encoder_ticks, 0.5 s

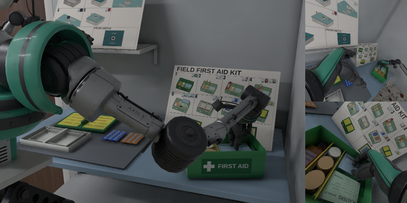R joints 16 54 9 75 76 -70 -44, 497 -522 65, 2 1 -100, 91 41 2, 11, tips 15 34 124, 24 60 126, 6 59 125, -10 40 66, -21 39 59. L joints 50 41 -19 127 75 -70 67, 437 35 387, -10 -83 -55, -98 17 -7, 96, tips 15 12 123, 21 -106 124, 4 -106 125, -13 -107 122, -28 -104 102. Torso joints 265. Base. Camera -470 -656 507, 87 39 -29, 41 -91 -1
2236,2666,2149,2905,2912,1253,1547,11,15,34,124,24,60,126,6,59,125,-10,40,66,-21,39,59,2613,2513,1829,3493,2907,1251,2814,96,15,12,123,21,-106,124,4,-106,125,-13,-107,122,-28,-104,102,265,0,0,2048

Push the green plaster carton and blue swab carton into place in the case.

2236,2667,2145,2901,2912,1250,1547,15,15,33,124,24,60,126,6,65,127,-10,40,66,-21,39,59,2614,2511,1827,3490,2906,1251,2813,96,15,12,123,21,-106,124,4,-106,125,-13,-107,122,-28,-104,102,265,0,0,2048
